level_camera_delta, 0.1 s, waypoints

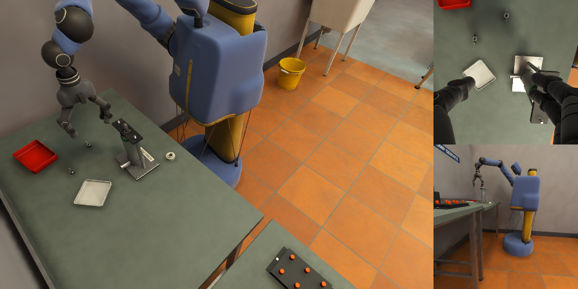R -422 640 637, -1 100 0, 70 0 72, 92, tips 0 -63 177, 15 52 178, -15 52 178. Base. Camera 1697, 3 76 65, 100 -4 0

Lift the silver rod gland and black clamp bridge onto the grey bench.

R570480517501500499481t500512500i500492500m500492500
